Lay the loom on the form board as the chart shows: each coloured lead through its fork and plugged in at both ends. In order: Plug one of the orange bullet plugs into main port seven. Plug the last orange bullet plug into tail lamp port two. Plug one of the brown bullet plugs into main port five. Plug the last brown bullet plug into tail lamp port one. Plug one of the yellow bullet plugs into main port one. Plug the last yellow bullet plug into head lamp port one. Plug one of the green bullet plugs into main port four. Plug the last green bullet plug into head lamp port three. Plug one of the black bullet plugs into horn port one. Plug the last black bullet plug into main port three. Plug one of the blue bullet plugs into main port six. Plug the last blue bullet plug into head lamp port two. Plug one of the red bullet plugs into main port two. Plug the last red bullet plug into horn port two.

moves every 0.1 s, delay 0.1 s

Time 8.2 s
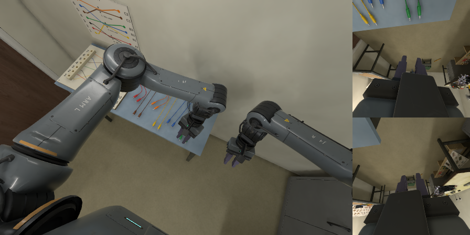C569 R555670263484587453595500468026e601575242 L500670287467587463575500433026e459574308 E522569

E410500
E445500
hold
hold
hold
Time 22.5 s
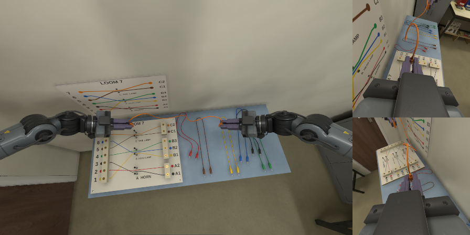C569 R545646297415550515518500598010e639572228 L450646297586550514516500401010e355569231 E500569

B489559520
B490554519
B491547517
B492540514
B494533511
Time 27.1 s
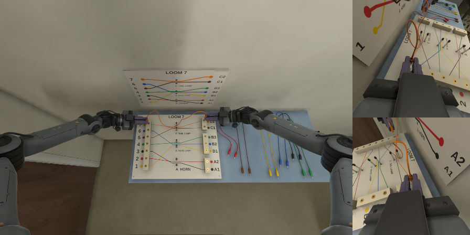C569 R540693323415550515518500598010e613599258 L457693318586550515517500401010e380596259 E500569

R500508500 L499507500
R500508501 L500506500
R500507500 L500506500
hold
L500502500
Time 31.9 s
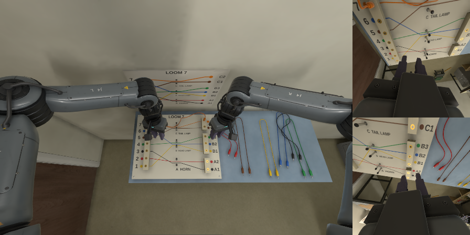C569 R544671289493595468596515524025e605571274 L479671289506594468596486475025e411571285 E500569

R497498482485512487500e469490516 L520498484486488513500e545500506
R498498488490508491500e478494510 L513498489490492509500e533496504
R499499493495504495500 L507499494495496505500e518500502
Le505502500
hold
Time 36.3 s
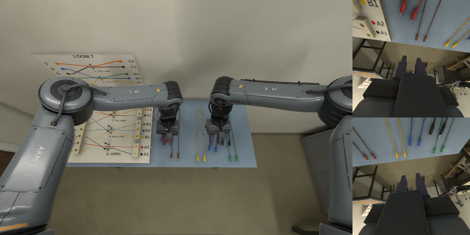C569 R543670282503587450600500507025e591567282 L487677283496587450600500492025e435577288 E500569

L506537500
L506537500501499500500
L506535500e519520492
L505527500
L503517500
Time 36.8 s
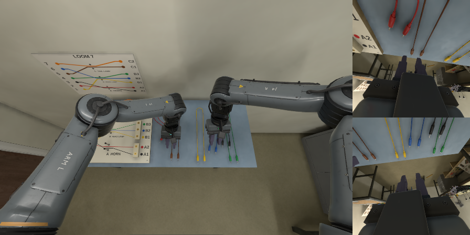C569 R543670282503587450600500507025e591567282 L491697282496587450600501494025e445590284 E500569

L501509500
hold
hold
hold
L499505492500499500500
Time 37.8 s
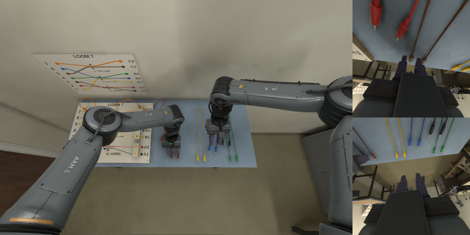C569 R543670282503587450600500507025e591567282 L491709273498587450600500496025e443600281 E500569

L501506499
hold
hold
L499501500500500500475
hold
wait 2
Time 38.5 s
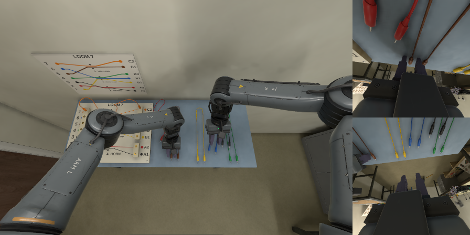C569 R543670282503587450600500507025e591567282 L491711272498586450600500496025e444602279 E500569

L500501500
hold
hold
hold
R493505500 L501491500
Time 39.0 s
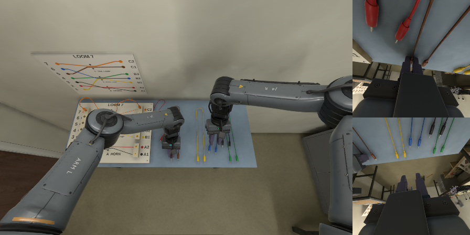C569 R543670282503587450600500507025e591567282 L491711273498586450600500496010e444602279 E500569

R485511500500501500500 L499480500
R475518500500502500500 L489469501
R468522500500502500500 L481463500
R465524499500502500500 L472463500
R466524499500503500500 L468466500499501500500e462475505
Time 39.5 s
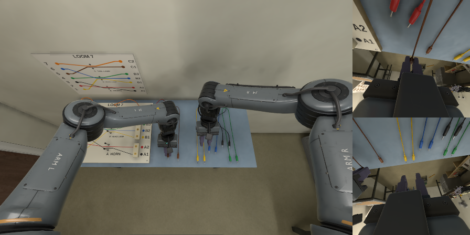C569 R533677282502587450600500504025e582574284 L487698273498587450600500496010e433595283 E500569

R467525499500503500500 L467468500e464475503
R467525500501502500500 L466469500500501500500e464475500
R466524500501502501500 L465469500e468468500
R467524500500503501500 L465469500499501500500e470467498
R469524500 L465471501
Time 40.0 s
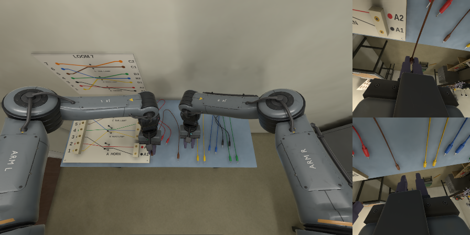C569 R514691282500587450600500500025e565585285 L468680273498587451600500494010e412580284 E500569

R472523500501502500500 L466475500499501500500e472475492
R479518499e476519493 L471484500e481476494
R488513500 L480494500e488487496
R496507500 L490499500e494496498
hold
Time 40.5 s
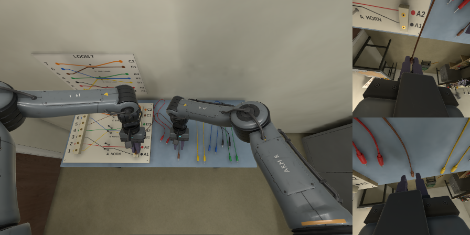C569 R501702282498587450600500497025e550595282 L452670273497586450600499493010e399567281 E500569

hold
hold
hold
hold
hold
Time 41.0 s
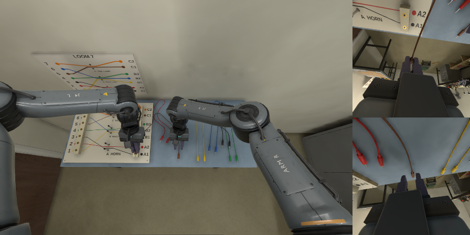C569 R501702282498587451600501497025e549595282 L451670273497586450600499493010e399567281 E500569

hold
R500506491
R500512482499501500500
R501515477499502499500
R501515480
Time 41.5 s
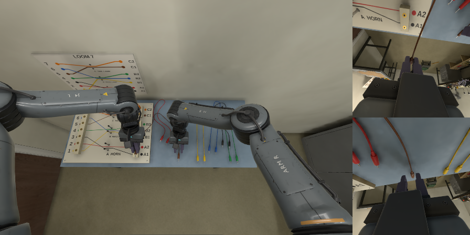C569 R501705278498587450600501496025e551598281 L451670273497586450600499493010e399567280 E500569

R500513487500501500500
R500510495
R500506499
hold
hold
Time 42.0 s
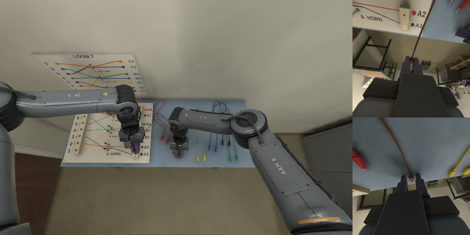C569 R501711272497587450600500494025e552602279 L451670273497586450600499493010e399567280 E500569

R500500500500500500475
hold
hold
hold
hold
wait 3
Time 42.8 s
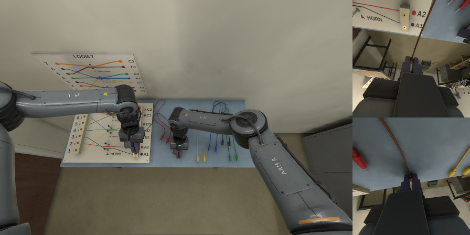C569 R501711272497587450600500494010e552602279 L451670273497586450600499493010e399567281 E500569

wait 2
R500492500 L500499502503503498500
R501482501501499501500 L499497505507506495500
R508472505506495505500 L499495509511509490500
R516466509512490510500 L499493511514511487500
R520468512516486513500 L500492512516513486500
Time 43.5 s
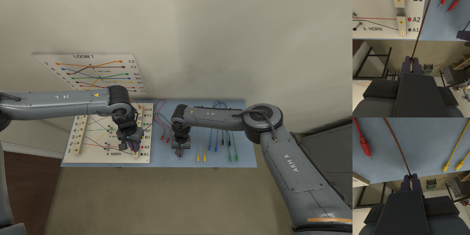C569 R503702273495590456600505500010e559598281 L451668276502592461598490482010e394565278 E500569

R521473513517485514500 L499491512517514485500
R521474513518484515500 L498491512517513485500
R522474513518484515500 L499491512516513485500
R523474513518484515500 L500490512516514485500e470497470
R521474513518484515500 L500490512516514485500e470499468
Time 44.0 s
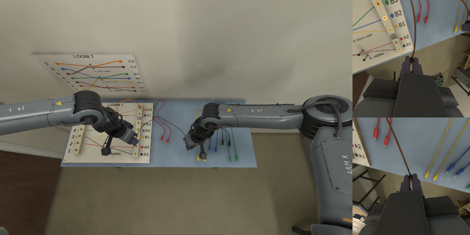C569 R516686281478596485590526535010e590583280 L450663283523597488584474452010e376562265 E500569

R521473513519485515500 L500490512517513485500e471503465
R521473513519485515500 L500490511517513485500
R521473512518484515500 L500489510516514485500
R521472512518484515500 L499488510516514485500
R521472512519484515500 L499488511517513485500
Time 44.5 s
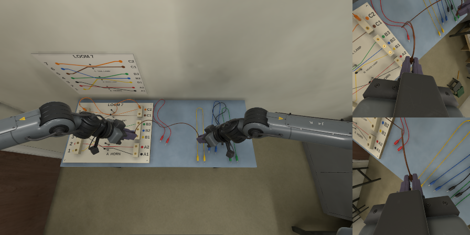C569 R527671288453588508566529569010e620575261 L450657289549587508559473424010e362563246 E500569

R521472511519484515500 L500488510517513485500
R521472511519484515500 L500487510516514485500
R521471511519484516500 L499487510516514485500
R521471510518484516500 L499487509517513485500
R520472509517485514500 L499489507516512486500
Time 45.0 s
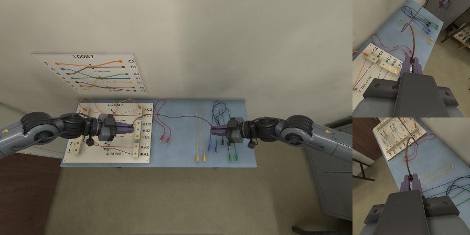C569 R539655294426565518535514593010e636571237 L450650295575565516531487406010e356567233 E500569

R516479507514488511500 L499491506512510489500
R510486505509492507500 L500493505508507493500
R504493502504496504500 L500497502504503496500
hold
hold
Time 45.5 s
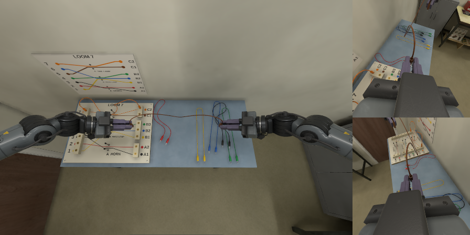C569 R545646296415550516518500598010e640570228 L450646297586550515517500401010e355569231 E500569

hold
hold
hold
B501505500
B503514500
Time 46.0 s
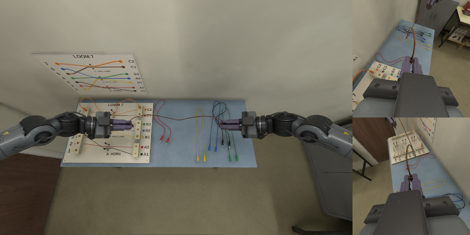C569 R545646296415550516518500598010e640570229 L450646297585550515517500401010e355569231 E500569

B505524500
B507533500
B508541500
B510548500
B511554500
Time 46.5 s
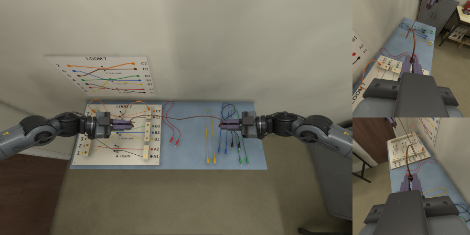C569 R545646296415550516518500598010e639570229 L450646297585550515517500401010e355569231 E500569

B512559499
B513562499
B514565500
B514566500
B513565500
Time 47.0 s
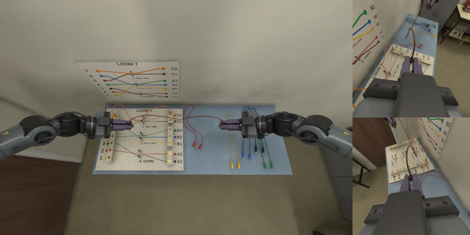C569 R545646296415550516518500598010e639570229 L450646297585550515517500401010e355569231 E500569

B513563500
B512559500
B511554499
B510547499
B508540500
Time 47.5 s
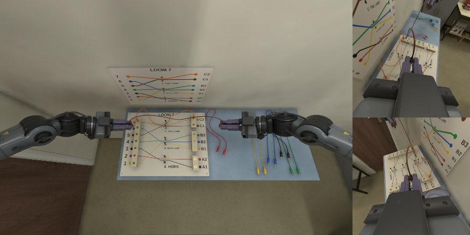C569 R545646296415550516518500598010e642570228 L450646297585550515517500401010e358569230 E500569

R502500500 B507533500
B505524500
B503514500
hold
hold
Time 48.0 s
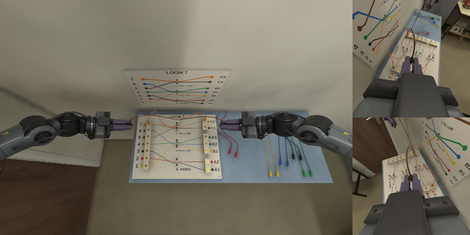C569 R545646296415550516518500598010e640570228 L449646297585550515517500401010e355569231 E500569

hold
hold
hold
hold
hold
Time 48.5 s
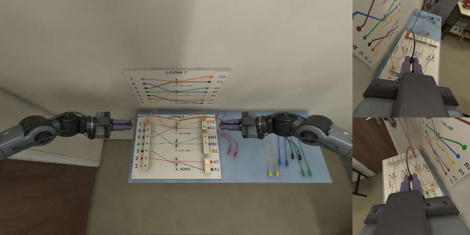C569 R545646296415550516518500598010e640570228 L450646297585550515517500401010e355569231 E500569

R500503500 L500503500
R500506501 L500506501
R500511501 L500511501
R501517502 L501517502
R501524503 L501524503
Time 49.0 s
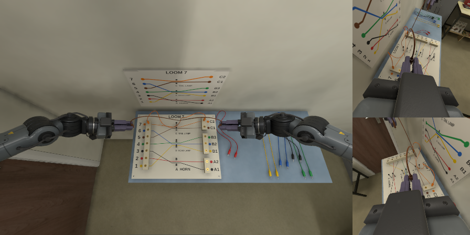C569 R545650297415550516518500598010e639571230 L450650297585550515517500401010e356570232 E500569

R501529503 L501529503
R501534502 L500534502
R500538501 L500538501
R500538501 L500538501e512516519
R500538501 L500538500
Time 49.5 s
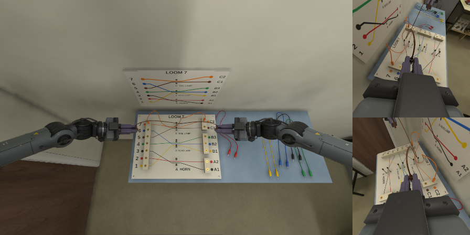C569 R546668298415550515518500598010e635578237 L450668298586550514517500401010e360577240 E500569

R500536505e487518516 L501538500
R500533510e485517518 L501536500
R499524523 L501522501
R497515532 L501510501
R491511529 L507509501
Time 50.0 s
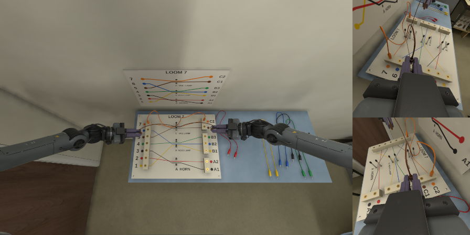C569 R546684303415550515518500598010e627588247 L451685298586549515517500401010e366586248 E500569

R487510520 L513512500
R488508510 L514510499
R491506503 L510506500
R495502500 L505503500
R498500500
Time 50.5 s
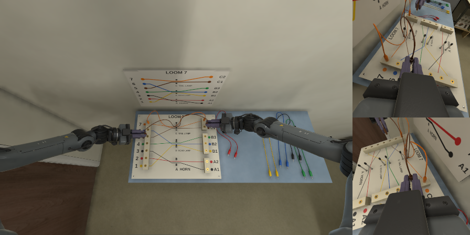C569 R540689312415550515518500598010e620594254 L456689299586550515517500401010e370591251 E500569

hold
hold
R500507500 L499506500
R501514500 L500512500
R500515499 L500513499
R500512499 L500511500
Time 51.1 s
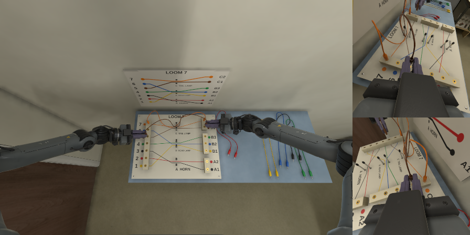C569 R540691313415550515518500598010e618596254 L456691299585550515517500401010e371593251 E500569

R500509500 L500509501
R500507501 L500507500
hold
hold
hold
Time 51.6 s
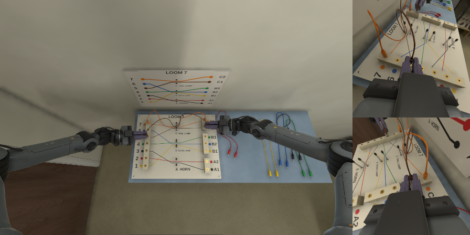C569 R540697313415550515518500598010e616600255 L456696299586549515517500401010e373596252 E500569

R501505500 L500505500
R501509500 L500509500
R502511499 L499511500500500501500
R502510499 L498511499
R502510499
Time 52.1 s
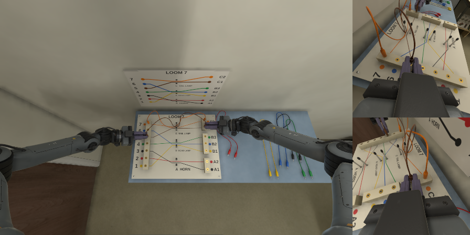C569 R540698313414548515517500598010e615601255 L456698299586549514516500401010e374598252 E500569

hold
hold
R501502500 L499502500
R500500500 L500499500
hold
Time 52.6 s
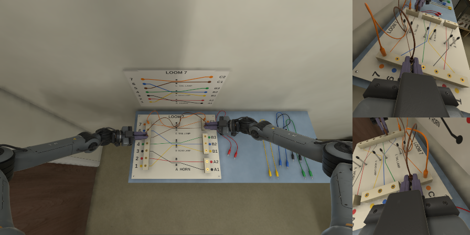C569 R540699313414549515518500598010e615602255 L456699299586549515517500401010e374598252 E500569

L500500500
R500501500
hold
hold
R500501500500500500512 L500501500500500500512
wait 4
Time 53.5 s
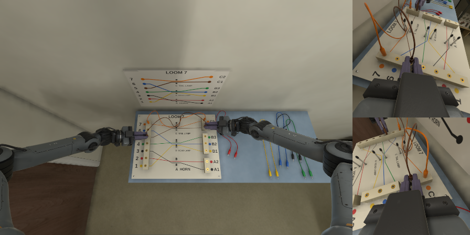C569 R540699313414549515518500598014e615602255 L456699299585550515517500401017e374598252 E500569

hold
R503498500 L498498500
R507495500 L493494500
R512489500499501499500 L487489500
R517483499e514481497 L482484499499499501500e488482495
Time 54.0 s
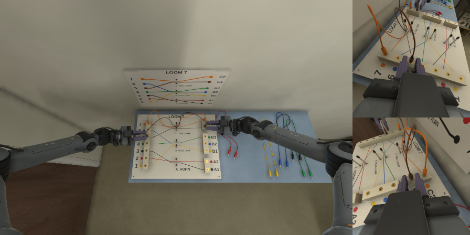C569 R542698312415550516518500598022e616601254 L454697299585550515517500401022e373597251 E500569

R517474498496503496500 L484475499495497504500
R510463496490508492500 L491463499490493508500
R503458493486511488500 L499458497486489512500
R500461489484512486500 L504460495484487514500
R500469487483513484500 L509468494483486516500
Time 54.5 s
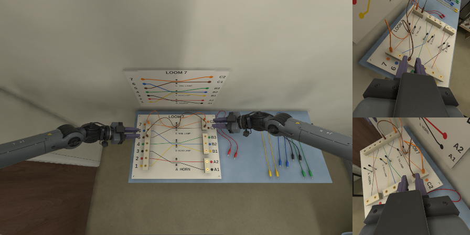C569 R547680310425564517532512594022e627584250 L449680297575564516531487406022e363581246 E500569

R499478487482514484500 L514478494482486516500
R498487487482515484500 L518488493482486516500e515485528
R498495486482515483500e489486519 L521495493482486516500
R498499485482514484503 L523499493482486516503
R497501485482514484500 L524501493482485516500
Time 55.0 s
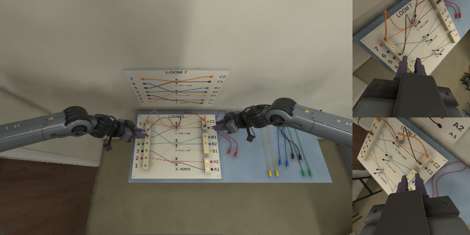C569 R547671303450586510560526576022e628573251 L457671294551586509558473423022e367570254 E500569

R497502484481514483500 L523501492482485517500
R497500484482514484500 L523500492482486517500
R497500484482515484500 L524500492482486516500
R497500482481515483500 L525500490482485516500
R496499483482514484500e466497527 L524499490482485516500
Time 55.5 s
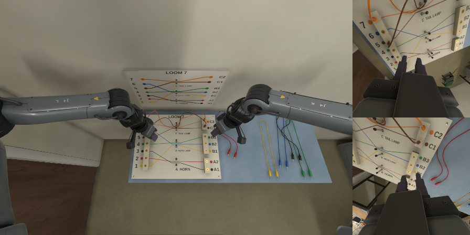C569 R545672293480597486587524543025e616570266 L471672289520597485586475456025e392569277 E500569

R496498483482514484500 L524499490482485516500
R496498483482514484500e464499522 L524498490483486516500
R496498483483514485500e464496521 L523498491483487515500
R497498486486511487500e468495516 L520498492486489512500e545504507
R498498491490508491500e476495511 L514498494491492508500e532496505
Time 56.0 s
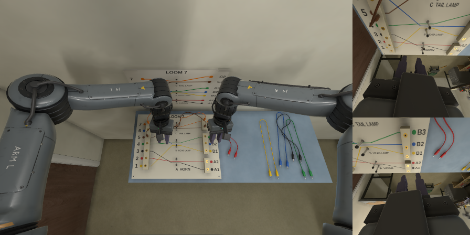C569 R543670284500590457599506512025e597569279 L484670284500590456599494486025e422572287 E500569

R498499495494505495500e486495506 L507499497495495505500e520494502
hold
hold
hold
hold
B500498500
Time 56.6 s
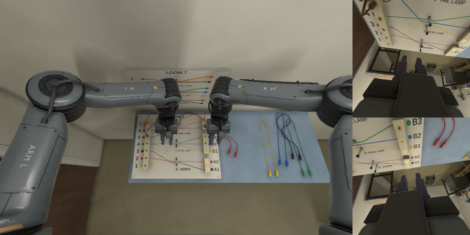C569 R543670282503586450600500506025e590567282 L487670282497587450600500493025e432571288 E500569

B499493500
B497485500
B496477500
R502500499 B494469500
B493463500
